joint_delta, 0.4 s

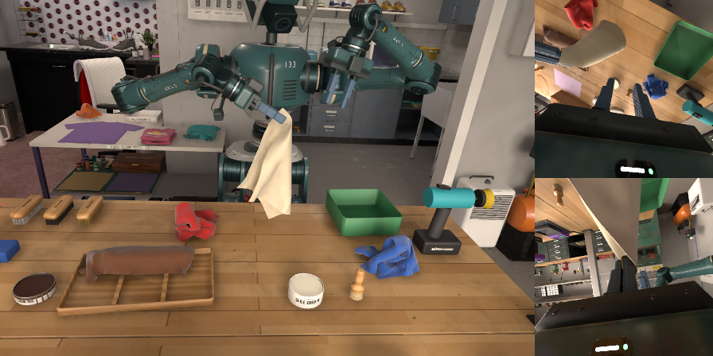R joints 80 37 -64 101 113 -58 -33, 464 13 352, 3 86 -51, -100 0 -5, 2. L joints 101 46 -65 106 106 -102 78, 426 154 393, 15 -25 -96, -19 94 -28, 33. Torso joints 492. Base. Camera 1352 -60 604, -90 5 -43, 3 100 6

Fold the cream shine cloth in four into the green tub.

R585511473498504445532498 L477527523500510521346503 T498 B500500500
